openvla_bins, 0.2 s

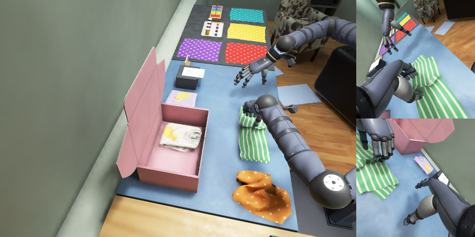R 373 -172 1096, 0 68 74, -98 13 -12, 96, tips 15 -7 125, 21 101 125, 4 136 116, -15 132 110, -33 114 94. L 332 7 972, 1 66 75, -14 74 -66, 44, tips 15 -17 124, 21 -77 125, 4 -76 125, -13 -77 121, -27 -78 109. Base. Camera 1588, -1 -68 -73

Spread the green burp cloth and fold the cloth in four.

126 131 127 128 129 129 238 128 134 128 128 121 128 128 97 135 130 102 138 132 115 136 125 131 121 126 120 119 99 128 124 128 128 132 128 128 132 128 128 132 128 128 132 128 128 128 128
